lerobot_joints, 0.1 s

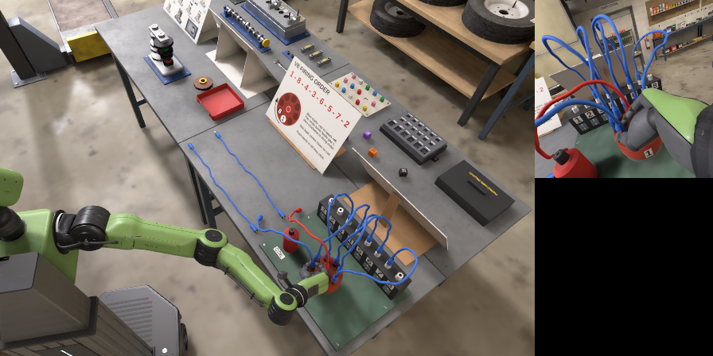R joints 158 109 55 -98 -21, -75 -792 966, 78 -12 -61, -14 -99 1, 2, tips 17 36 123, 17 60 125, 6 46 62, -11 43 56. Torso joints 598. Base. Camera -529 -569 2113, 58 -10 -81, -17 -99 0
{"j1.pos": 157.8, "j2.pos": 109.4, "j3.pos": 55.0, "j4.pos": -98.2, "j5.pos": -21.2, "grip.pos": 3, "thumb_x.pos": 16.9, "thumb_y.pos": 35.6, "thumb_z.pos": 123.0, "index_x.pos": 16.7, "index_y.pos": 60.4, "index_z.pos": 124.8, "middle_x.pos": 6.0, "middle_y.pos": 45.7, "middle_z.pos": 62.3, "ring_x.pos": -10.6, "ring_y.pos": 42.9, "ring_z.pos": 55.7, "t1.pos": 598.1, "forward.pos": 0.0, "left.pos": 0.0, "turn_left.pos": 0.0}

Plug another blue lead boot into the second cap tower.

{"j1.pos": 157.8, "j2.pos": 110.6, "j3.pos": 54.0, "j4.pos": -97.5, "j5.pos": -21.7, "grip.pos": 0, "thumb_x.pos": 20.9, "thumb_y.pos": 71.3, "thumb_z.pos": 103.4, "index_x.pos": 23.6, "index_y.pos": 22.5, "index_z.pos": 102.7, "middle_x.pos": 6.0, "middle_y.pos": 45.7, "middle_z.pos": 62.4, "ring_x.pos": -10.7, "ring_y.pos": 42.9, "ring_z.pos": 55.8, "t1.pos": 597.4, "forward.pos": -0.1, "left.pos": 0.0, "turn_left.pos": 0.0}
